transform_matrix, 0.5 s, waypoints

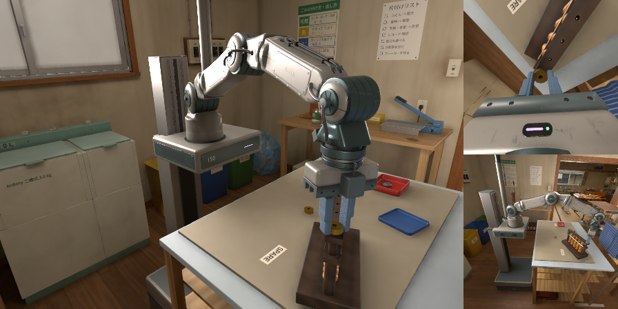R 716 -239 195, 0 0 -100, 53 85 0, 27. Base. Camera 901 -669 489, -68 66 -33, 70 71 -4
matrix: -0.847 0.532 -0.004 0.716 0.532 0.847 -0.003 -0.239 0.002 -0.004 -1.000 0.195; gripper: 0.027
base: 0.000 0.000 0.000

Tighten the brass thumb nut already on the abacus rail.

matrix: 0.203 0.979 -0.004 0.716 0.979 -0.203 -0.007 -0.239 -0.008 -0.002 -1.000 0.195; gripper: 0.011
